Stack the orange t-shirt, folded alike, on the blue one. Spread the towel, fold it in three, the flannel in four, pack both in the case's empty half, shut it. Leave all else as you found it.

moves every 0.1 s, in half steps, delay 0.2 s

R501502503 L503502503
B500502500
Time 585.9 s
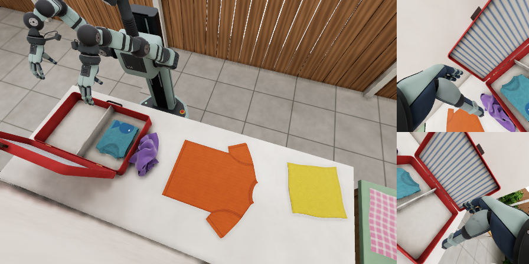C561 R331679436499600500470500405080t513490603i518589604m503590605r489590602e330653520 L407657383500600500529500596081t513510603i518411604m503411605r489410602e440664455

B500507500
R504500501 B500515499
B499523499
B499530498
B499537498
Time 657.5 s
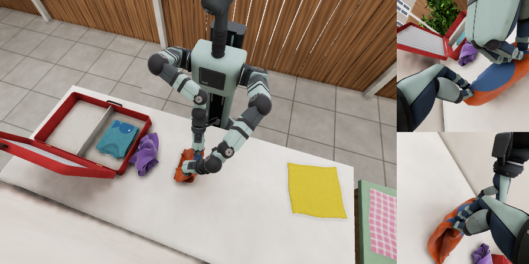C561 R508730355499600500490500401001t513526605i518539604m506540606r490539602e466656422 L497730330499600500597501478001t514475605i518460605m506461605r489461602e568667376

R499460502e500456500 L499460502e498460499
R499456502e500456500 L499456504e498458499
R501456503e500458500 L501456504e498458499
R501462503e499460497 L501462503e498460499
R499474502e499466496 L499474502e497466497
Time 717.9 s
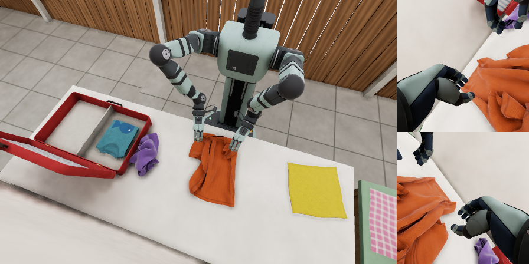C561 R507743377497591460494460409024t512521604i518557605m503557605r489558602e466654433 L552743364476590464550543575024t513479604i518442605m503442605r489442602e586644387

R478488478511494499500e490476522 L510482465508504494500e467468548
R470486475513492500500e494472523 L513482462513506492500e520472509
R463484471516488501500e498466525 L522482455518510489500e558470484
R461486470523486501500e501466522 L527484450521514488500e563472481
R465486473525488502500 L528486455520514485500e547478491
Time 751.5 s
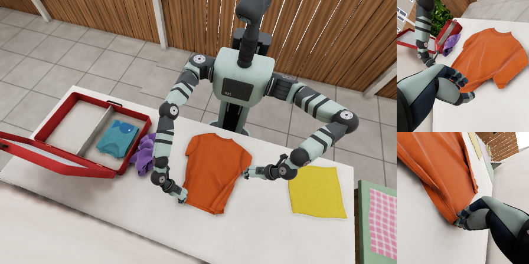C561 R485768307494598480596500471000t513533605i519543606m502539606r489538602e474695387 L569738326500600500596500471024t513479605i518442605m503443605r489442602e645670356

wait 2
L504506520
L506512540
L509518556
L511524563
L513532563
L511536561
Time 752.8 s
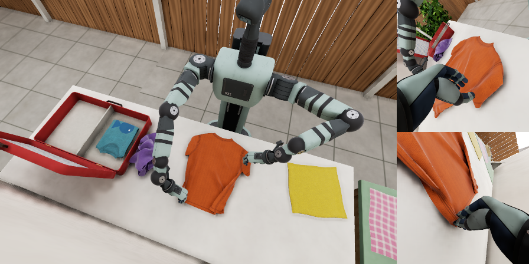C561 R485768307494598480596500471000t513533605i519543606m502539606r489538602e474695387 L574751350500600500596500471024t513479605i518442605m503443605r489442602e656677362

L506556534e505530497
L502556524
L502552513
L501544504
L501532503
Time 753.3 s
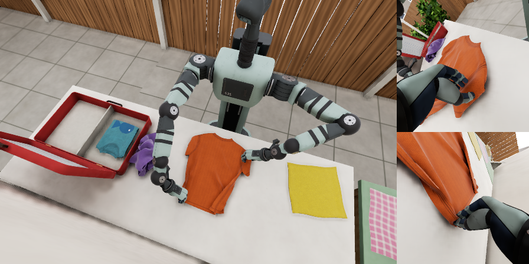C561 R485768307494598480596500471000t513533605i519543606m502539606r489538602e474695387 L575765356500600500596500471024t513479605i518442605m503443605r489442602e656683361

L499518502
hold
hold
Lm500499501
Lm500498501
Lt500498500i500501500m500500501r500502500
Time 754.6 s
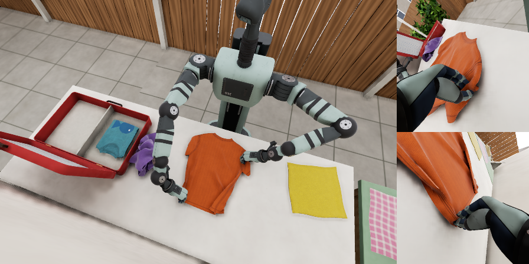C561 R485768307494598480596500471000t513533605i519543606m502539606r489538602e474695387 L573769357499600500596501471011t513473605i518449605m503450604r489449602e654685358

L496506505t499494500i500504501m500503501r500506500
Lt500494500i500504501m500503501r500506500
L499506502t500494499i500505500m500503501r500506500
Lt500497499i500506499m500504501r500506500
Li500507498m500505500
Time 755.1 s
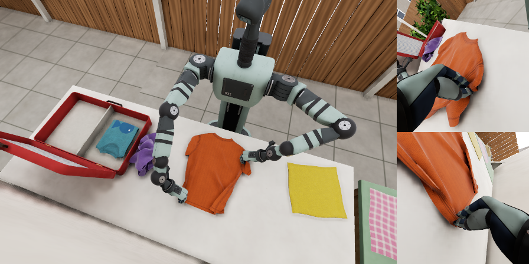C561 R485768307494598480596500471000t513533605i519543606m502539606r489538602e474695387 L572769357499600500596500471002t513470606i517455606m503455605r489457603e653685358

Lt500486496m500501499
Lt501476492i499510496m500502498
L504508501t503469487i498513494m501504497
hold
hold
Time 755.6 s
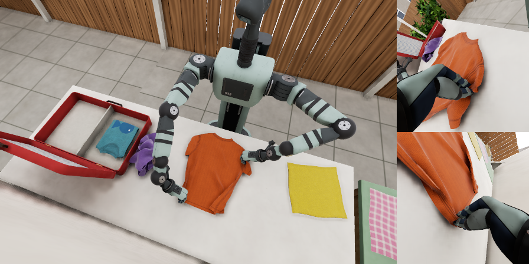C561 R485768307494598480596500471000t513533605i519543606m502539606r489538602e474695387 L572769357500600500596500471000t513470606i518457606m503457605r489462603e653685358

Lt502471487m500506497
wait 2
R502490501499500504500
R504478499497500508500
R509470499499500510500
R513468498497500514500
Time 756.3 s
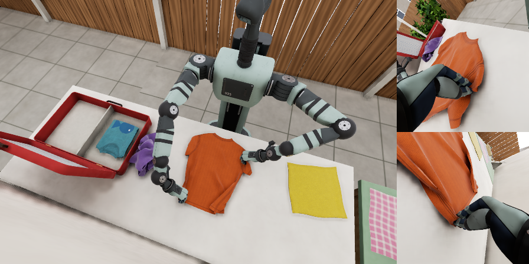C561 R485766307492597479596502471000t513533605i519543606m502539606r489538602e473692387 L572769357500600500596500471000t513469606i520458606m504457604r489462603e653685358

R522468497499500516500
R529472495499500516500
R535478495499500516500
R539482492498498518500
R539492492500498519500
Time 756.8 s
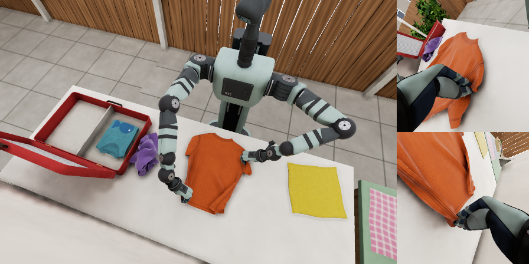C561 R491758305478595478595515471000t513533605i519543606m502539606r489538602e477681386 L572769357500600500596500471000t513469606i520458606m504457605r489462603e653685358

R539504492501500517500
R539514490501500517500
R539522492501498517500
R539526492501498517500
R530526493501500515500
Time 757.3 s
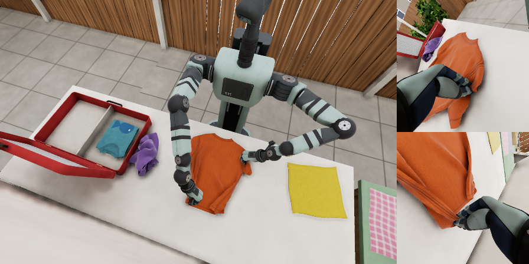C561 R500759302464590478591530473000t513533605i519543606m502539606r489538602e489679382 L572769357500600500596500471000t513469606i520458606m504457605r489462603e653685358

R525526494503500511500
R523528495503500509500
R518524498502500507500
R511518499501500504500
hold
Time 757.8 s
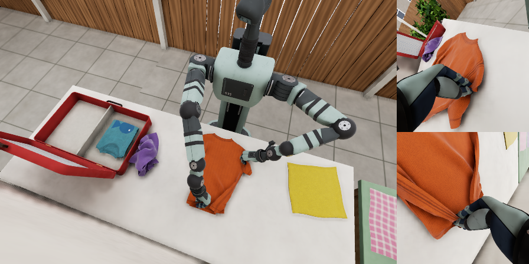C561 R507765300455587480588540474000t513533605i519543606m502539606r489538602e500686379 L572769357500600500596500471000t513469606i520458606m504457605r489462603e653685358

hold
R499502502
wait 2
R506500500498500493500t503526488m502493496
R513500498496500486500t502517492i498491496m501499497r500505500
R516500497495500484500t500501498i499504500m501510500r499516502
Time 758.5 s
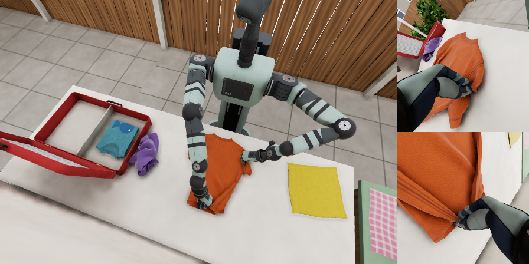C561 R507766300454586480588540473000t513533605i519543606m502539606r489538602e500687379 L572769357500600500596500471000t513469606i520458606m504457605r489462603e653685358

R514500496495500484500t500489499i499514500m501516500r499516501
R516498497495500484500t500486500i499514499m501516500r500515500
R514498496495500484500t500486500i499513499m501513500
R516500497495500484500t500493500i500505499m501506500r501504499
R513500498496500482500t500498500i500501500m500502500
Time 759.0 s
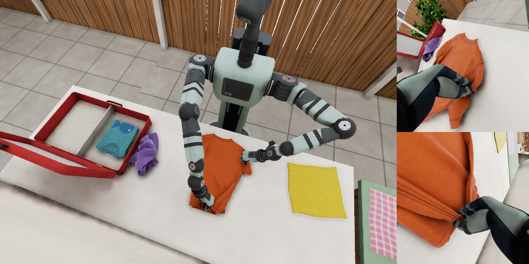C561 R512766299467591476592526472018t513524604i518555606m503554605r489555603e496687379 L572769357500600500596500471000t513469606i520458606m504457605r489462603e653685358

R513502498496500482500i500499500
R511496497495500484500
R506474502496500482500t500501500
R500450506499500478500e458486511
R493438515504500480500e459472514
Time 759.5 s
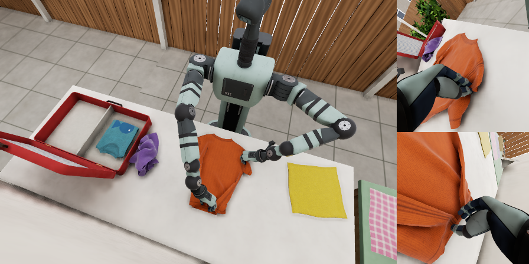C561 R516765297481594472595511471025t513520604i517558605m503558605r490558602e490688381 L572769357500600500596500471000t513469606i520458606m504457605r489462603e653685358

R489438528509500486500e461462516
R473440542511500493500e454444525
R460448556512500496500e442444535
R445458570512500496500
R440466579510500495500
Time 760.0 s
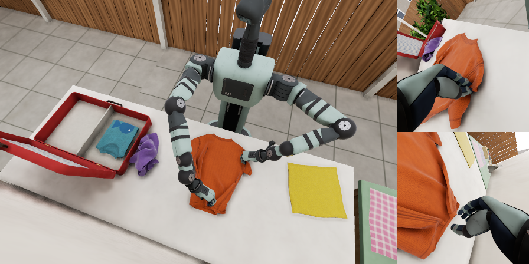C561 R513750304493597477596500471024t513521604i517558605m503558605r490558602e478677387 L572769357499600500596501471000t513469606i520458606m504457605r489462603e653685358

R438472583509500497500
R443478582511500497500
R452484581511500497500
R456486580511498497500
R460490581509498497500
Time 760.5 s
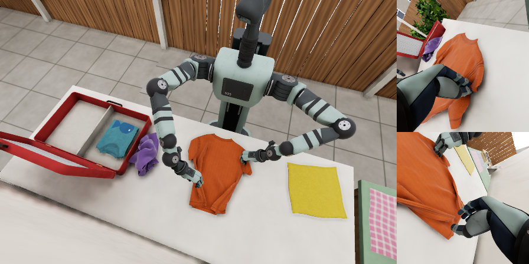C561 R498741325496599486596500470024t513521604i517558605m503558605r490558602e461667402 L572769357500600500596500471000t513469606i520458606m504457604r489462603e653685358

R464490581509500497500
R468492584509500497500e459486564
R469494587509500499500e461492565
R473496582509500499500
R477498575507500498500
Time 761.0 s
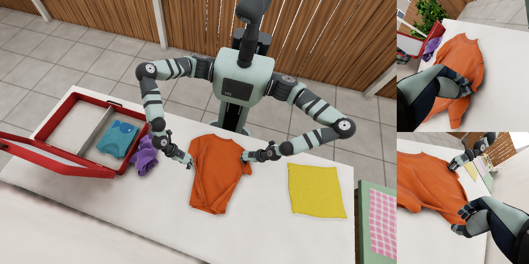C561 R488739346499600494596500471024t513521604i517558605m503558605r490558602e450662419 L572769357500600500596500471000t513469606i520458606m504457605r489462603e653685358

R482500559507500498500
R487502544
R494502523
hold
hold
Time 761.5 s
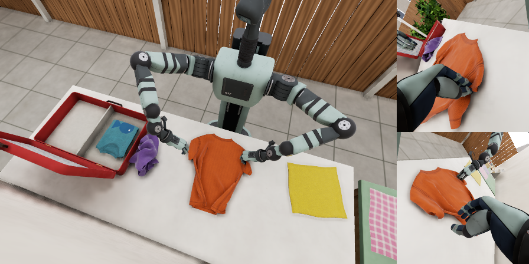C561 R483738362500600499596500471024t513521604i517558605m503558605r490558602e445662430 L572769357500600500596500471000t513469606i520458606m504457604r489462603e653685358

R502500501
R503502503
R513508513
R521518524
R531530534
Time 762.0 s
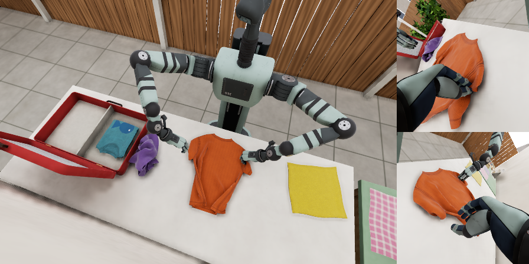C561 R484738363500600500596500471024t513521604i517558605m503558605r490558602e445662430 L572769357500600500596500471000t513469606i520458606m504457604r489462603e653685358

R536538537
R537542540
R534546537
R528548535
R527550532
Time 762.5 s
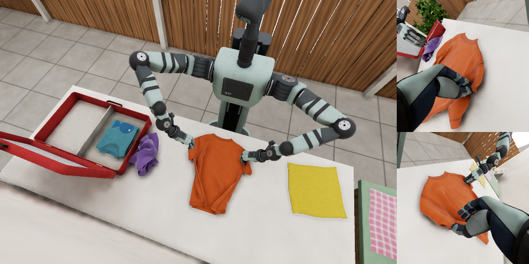C561 R493748372500600500596500471024t513521604i517558605m503558605r490558602e443665432 L572769357500600500596500471000t513469606i520458606m504457604r489462603e653685358

R524554529
R520558528
R513560519e494534485
R506552508
R502544501
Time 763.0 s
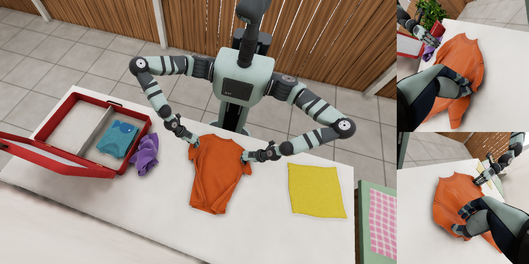C561 R498762379500600500596500471024t513521604i517558605m503558605r490558602e441672429 L572769357500600500596500471000t513469606i520458606m504457604r489462603e653685358

R500532500
R500518500
R499508502
hold
hold
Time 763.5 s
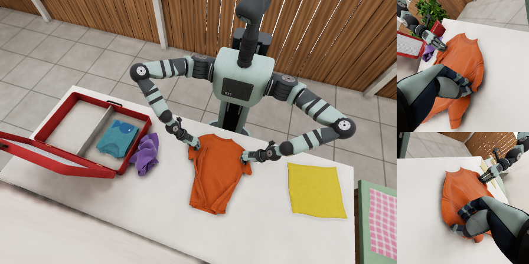C561 R498769379500600500596500471024t513521604i517558605m503558605r490558602e441676426 L572769357500600500596500471000t513469606i520458606m504457604r489462603e653685358

hold
R504504499t500501500i500499500m500498500r500498500
R507508498t500504500i500496500m500495500r500494500
R507508498
R506504500t500504500i500496500m500496500r500494500
R506504500t500504500i500496500m500496500r500494500
R506504500t500504500i500496500m500496500r500494500
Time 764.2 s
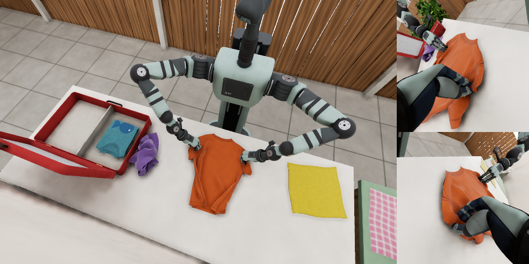C561 R500769379500600500596500471017t513524604i517555605m503553605r490553603e442676425 L572769357500600500596500471000t513469606i520458606m504457604r489462603e653685358

R506504500t500504500i500496500m500496500r500494500
R506504500t500504500i500496500m500496501r500494499
R504504499t500505500i500496500m500496501r500494499
Rt500505500i500496501m500496501r500494500
Rt499505500i500496500m500496500r500495500
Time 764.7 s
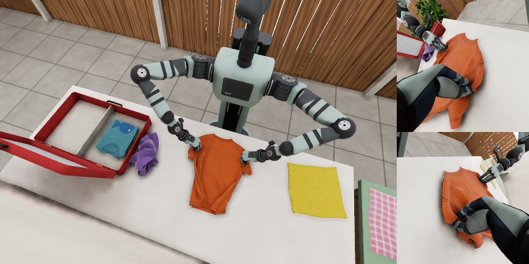C561 R501769379500600500596500471006t513528605i517548605m503547605r489544602e442676423 L572769357500600500596500471000t513469606i520458606m504457604r489462603e653685358

Rt499506500i500495500m500495500
Rt500507500i500494499m500495500
Rt500508499i500494498m500495500
Rt500509497i500495498m500498499
Rt501518494i499491497m501495498
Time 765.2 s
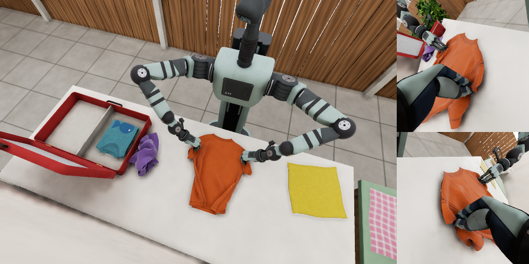C561 R502769378500600499596500471000t513532606i518544606m503542606r489539602e442676423 L572769357500600500596500471000t513469606i520458606m504457604r489462603e653685358

Rt502526489i498486494m501493496
Rt503528487i498484493m501492496
hold
Rt503525489i497492496m501491496
Ri498491496
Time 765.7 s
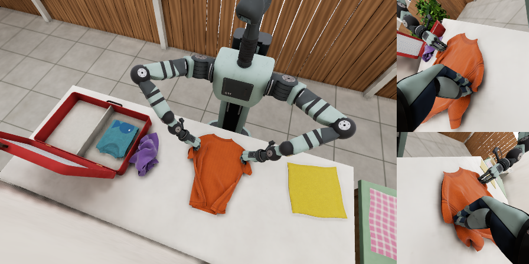C561 R502769378500600499596500471000t513537605i519537604m503542606r489538602e442676423 L572769357500600500596500471000t513469606i520458606m504457604r489462603e653685358

hold
R497502503t505522490i499489495 L504502501
R494496504 L506496502
R492488504 L506488500
R490480505t505523490 L506480500m500507497
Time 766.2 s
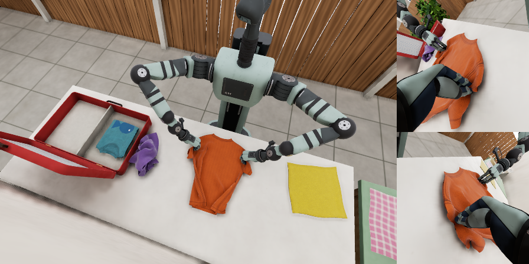C561 R501769379500600499596500471000t510539604i517538604m501543606r489538602e442676424 L572769357500600500596500471000t513468606i520457606m504457605r489462603e653685358

R490476505 L506476500
R490478505 L506476502
R490478505t505523489i498488494m503488494 L506478502t502471488
R491478508 L506478502
R492480506 L506480500
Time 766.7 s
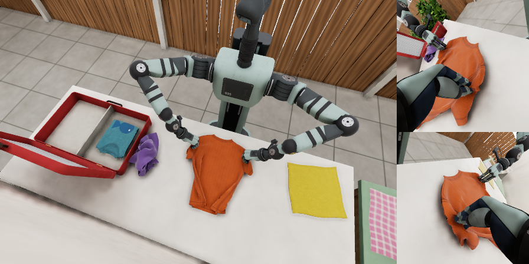C561 R499763379500600500596500471000t511540604i518538604m501543607r489538602e441672429 L574763357500600500596500471000t513468606i521457606m503457605r489462603e656682361

R492482506 L506482502i495515493m501508496
R494486504 L503486503t502471487
R496490505 L501490503i495516493
R497496503 Lt502471488
hold
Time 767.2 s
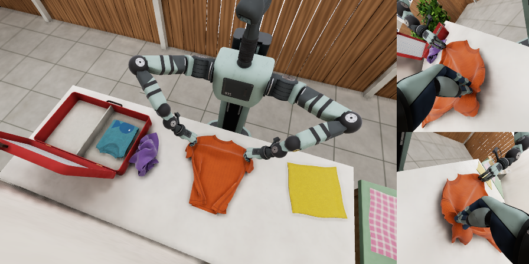C561 R497758380500600500596500471000t513540604i518539605m506545608r489538602e440670433 L575758357500600500596500471000t513467606i521456606m502456605r489462603e658680362

hold
hold
R501500503
L501500503
hold
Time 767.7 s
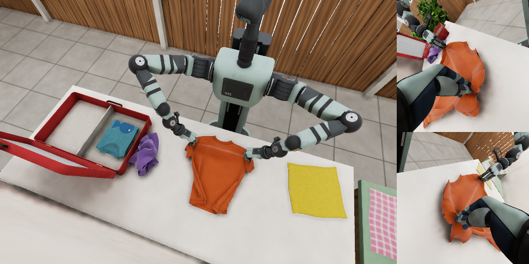C561 R496758381500600500596500471000t513540604i518539605m506545608r489538602e440670433 L575758357500600500596500471000t513467606i520456606m501456605r489462603e658680362

hold
hold
R502512501 L499508502
R501522503 L499516502
R501530503 L501522503
R501534503 L501524503
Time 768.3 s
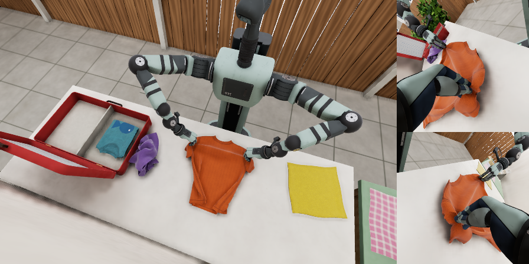C561 R496760381500600500596500471000t513540604i518539605m506545608r489538602e440671432 L575759357500600500596500471000t513467606i520456606m501456605r489462603e657681362

R503534503 L499524504
R503532503 L499522504
R501526503 L499518502
R502518501 L499514502
R502510501
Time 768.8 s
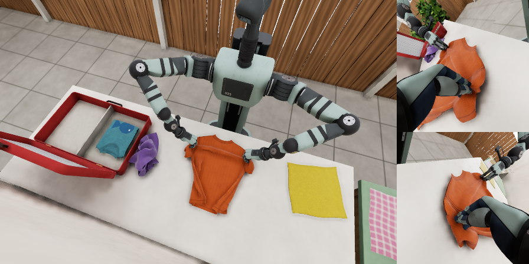C561 R497767381500600500596500471000t513540604i518539605m506545608r489538602e441674429 L574764358500600500596500471000t513467606i520456606m501456605r489462603e656683361

L501504503
R499504502
hold
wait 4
L495490503
L490478505499500497500
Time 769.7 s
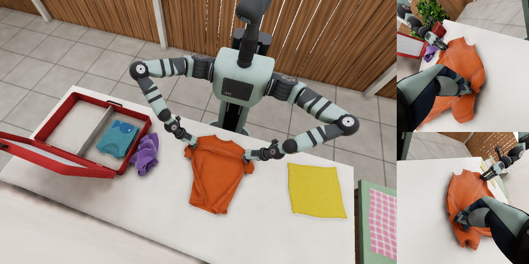C561 R497768381500600500596500471000t513540604i518539605m506545608r489538602e441675428 L575765358500600500596500471000t513467606i520456606m501456605r489462603e656683360

L483468507498500493500e486482491
Re497506503 L478464509497500491500
L471464511497500491500
L467466510497500491500
L464470513497500489500t503471487
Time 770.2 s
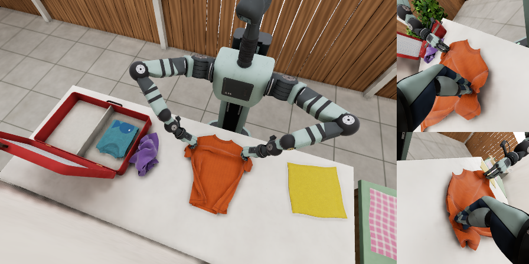C561 R497768381500600500596500471000t513540604i518539605m506545608r489538602e440676428 L570757359506600498596494471000t513467606i520456606m501456605r489462603e651678358

L459474514496500486500
L455478514496500486500
L455482514494500485500
L454494516494500485500
L455504514494500485500
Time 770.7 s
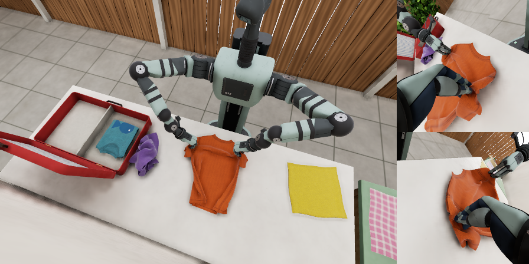C561 R497768381500600500596500471000t513540604i518539605m506545608r489538602e440676428 L560750362517598495594482472000t513467606i520456606m501456605r489462603e635668352

L458514513497500484500
L455520514495500484500
L457528515495500484500
L459532516494500485500e413510494
L466534514496500488500
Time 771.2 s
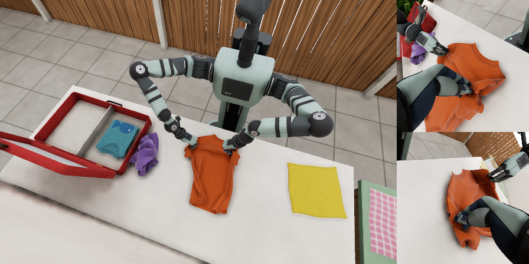C561 R497768381500600500596500471000t513540604i518539605m506545608r489538602e440676428 L548753366532594491590467473000t513467606i520456606m501456605r489462603e611663348

L471536511497500491500
L474536508497500491500
L478534508496500492500
L485528506497500495500
L492524504
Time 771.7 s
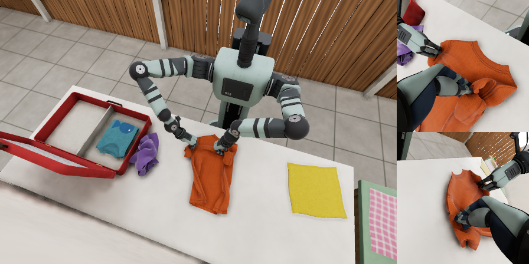C561 R497768381500600500596500471000t513540604i518539605m506545608r489538602e440676429 L541762368541591488587458474000t513466606i520456606m501456605r489462603e594668349

hold
L499506502
hold
hold
hold
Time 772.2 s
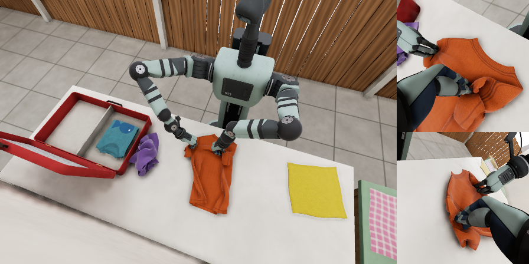C561 R497768381500600500596500471000t513540604i518539605m506545608r489538602e440676429 L539765368541590487586457474000t513466606i520456606m501456605r489462603e591670349

L502500501
hold
L503500499
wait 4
L497502503503500505500t502474489i497514494m502506497r500498500
L492502504504500512500t501489496i498503498m501498499r499490500
L492500504505500516500t500507499i499489501m501489500r500482500
L492500504504500518500t500514499i499485500m501487500
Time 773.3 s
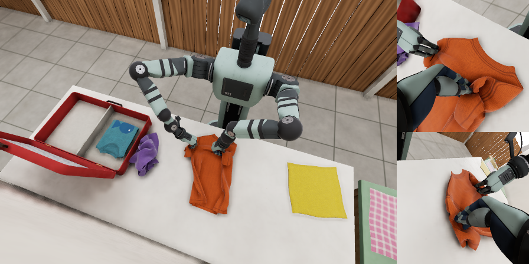C561 R497768381500600500596500471000t513540604i518539605m506545608r489538602e440676429 L539765368539591489587459474000t512466606i519455606m502456605r489461603e593670348

L490500505504500518500t501517499i499485499m502487500r501491499
L490502505505500516500t500511499i499492498m501493500r501493500
L488502504505500516500i500498499
L490502505505500516500t500501500i500501500
L490500505504500518500t500499500m500501500r500499500
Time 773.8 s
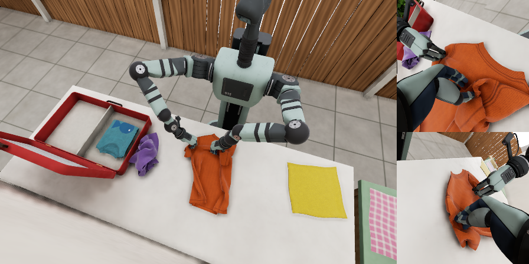C561 R497768381500600500596500471000t513540604i518539605m506545608r489538602e440676429 L536765369525597493593474472027t513480604i517440605m504441605r490443602e600674346

L490500505504500518500
L490502505505500516500t500499500
L491498503505500516500
L496476501505500516500e539508498
L503450499504500514500e546488503
